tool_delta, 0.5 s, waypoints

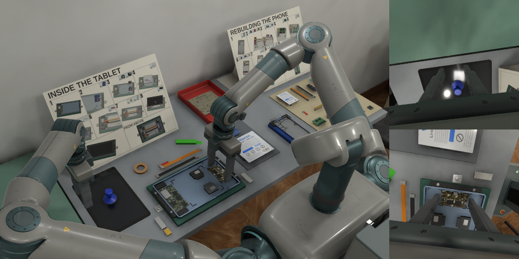R 114 993 913, 1 100 0, 59 0 -80, 76. L -303 953 756, 0 100 -1, -59 0 81, 50. Camera 1022, 2 66 75, 100 -3 0

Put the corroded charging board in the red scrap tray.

R501500505500500500460 L500500500500500500500
